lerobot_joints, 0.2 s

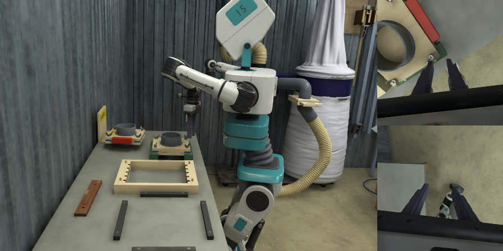R joints 119 94 -104 124 -83 103 -72, 310 -420 169, -1 0 -100, -98 -21 0, 60. L joints 108 -3 -108 101 -75 68 91, 326 -79 93, 0 -1 -100, -12 -99 1, 34. Torso joints 360. Base. Camera -71 1546 608, 24 -93 -27, -97 -26 4
{"right_j1.pos": 118.8, "right_j2.pos": 94.2, "right_j3.pos": -104.4, "right_j4.pos": 123.7, "right_j5.pos": -83.3, "right_j6.pos": 103.2, "right_j7.pos": -71.6, "right_grip.pos": 47, "left_j1.pos": 108.4, "left_j2.pos": -3.0, "left_j3.pos": -108.2, "left_j4.pos": 100.7, "left_j5.pos": -74.6, "left_j6.pos": 67.9, "left_j7.pos": 90.9, "left_grip.pos": 26, "t1.pos": 360.2, "forward.pos": 0.0, "left.pos": 0.0, "turn_left.pos": 0.0}

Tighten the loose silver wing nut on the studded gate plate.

{"right_j1.pos": 118.8, "right_j2.pos": 94.1, "right_j3.pos": -104.5, "right_j4.pos": 123.5, "right_j5.pos": -83.4, "right_j6.pos": 103.1, "right_j7.pos": -71.7, "right_grip.pos": 47, "left_j1.pos": 107.8, "left_j2.pos": -1.3, "left_j3.pos": -109.3, "left_j4.pos": 97.8, "left_j5.pos": -73.8, "left_j6.pos": 69.0, "left_j7.pos": 90.0, "left_grip.pos": 27, "t1.pos": 360.2, "forward.pos": 0.1, "left.pos": 0.1, "turn_left.pos": 0.0}
